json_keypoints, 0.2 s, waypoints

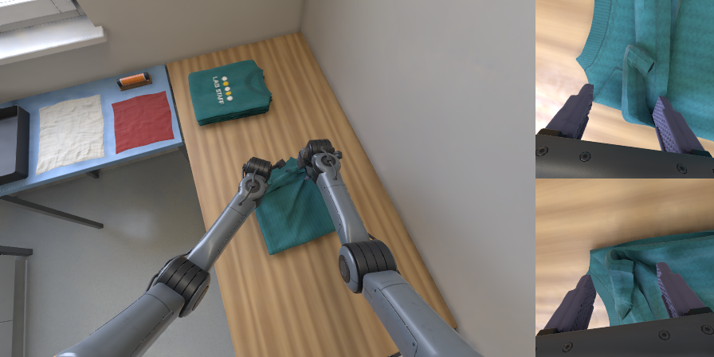R 606 -130 62, 17 6 -98, -92 -34 -18, 74. L 535 51 62, 17 6 -98, -92 -34 -18, 72. Base. Head 2 69. Camera 216 2 936, 36 1 -93, 3 -100 0
{"right": {"points": [585.8, -137.6, 180.5, 648.8, -114.1, 70.6, 562.3, -146.2, 54.1]}, "left": {"points": [514.8, 44.2, 180.5, 492.1, 35.6, 54.2, 577.4, 67.4, 70.6]}, "base": [0.0, 0.0, 0.000], "head": [0.034, 1.200]}

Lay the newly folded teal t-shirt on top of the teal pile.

{"right": {"points": [584.1, -137.2, 185.9, 648.5, -113.0, 76.2, 558.7, -146.3, 59.3]}, "left": {"points": [513.2, 42.9, 186.7, 488.3, 33.6, 60.1, 577.4, 66.8, 77.0]}, "base": [-0.1, 0.0, 0.000]}
